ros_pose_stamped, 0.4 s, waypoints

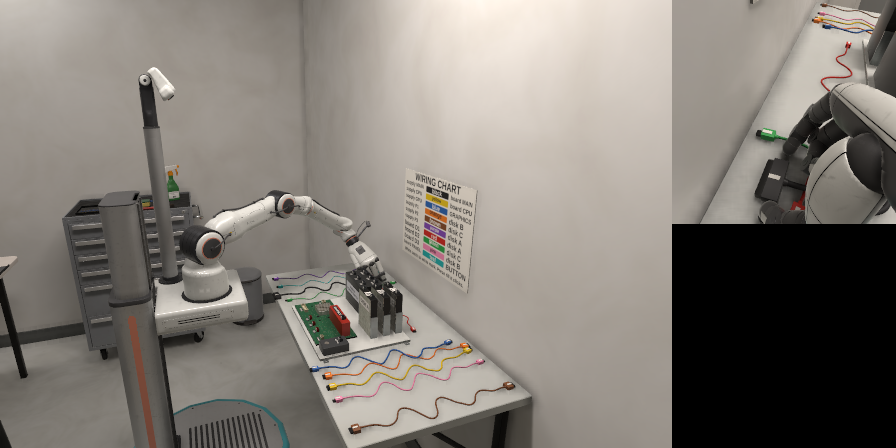R 830 200 17, 47 -1 -88, -4 -100 0, 40, tips 20 24 170, 21 110 172, 9 62 105, -14 57 94, -30 55 84. Base. Camera 36 -1400 814, 33 90 -29, 94 -34 -1
pose: {position: {x: 0.8301, y: 0.2004, z: 0.0165}, orientation: {x: 0.971, y: -0.020, z: 0.240, w: 0.003}}
gripper: {position: 0.0399}
thumb: {thumb_x: 0.0202, thumb_y: 0.0245, thumb_z: 0.1703}
index: {index_x: 0.0215, index_y: 0.1098, index_z: 0.1723}
middle: {middle_x: 0.0091, middle_y: 0.0615, middle_z: 0.1053}
ring: {ring_x: -0.0143, ring_y: 0.0571, ring_z: 0.0935}
little: {little_x: -0.0304, little_y: 0.0551, little_z: 0.0842}
base: {forward: 0.0000, left: 0.0000, turn_left: 0.000}

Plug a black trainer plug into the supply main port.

pose: {position: {x: 0.8373, y: 0.1996, z: 0.0019}, orientation: {x: 0.971, y: -0.020, z: 0.240, w: 0.003}}
gripper: {position: 0.0299}
thumb: {thumb_x: 0.0225, thumb_y: 0.0313, thumb_z: 0.1567}
index: {index_x: 0.0226, index_y: 0.1010, index_z: 0.1569}
middle: {middle_x: 0.0091, middle_y: 0.0618, middle_z: 0.1046}
ring: {ring_x: -0.0144, ring_y: 0.0571, ring_z: 0.0937}
little: {little_x: -0.0300, little_y: 0.0551, little_z: 0.0842}
base: {forward: -0.0001, left: 0.0000, turn_left: 0.000}
